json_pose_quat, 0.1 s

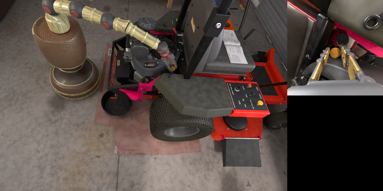R 989 -273 661, 53 5 -85, -71 -51 -48, 41. Camera 613 -1182 1727, 10 51 -86, 99 -1 11
{"arm": {"position": [0.989, -0.273, 0.661], "rotation": [0.158, -0.840, 0.467, -0.226], "gripper": 0.041}}

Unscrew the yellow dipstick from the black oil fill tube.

{"arm": {"position": [0.991, -0.270, 0.664], "rotation": [0.115, -0.905, 0.327, -0.248], "gripper": 0.051}}
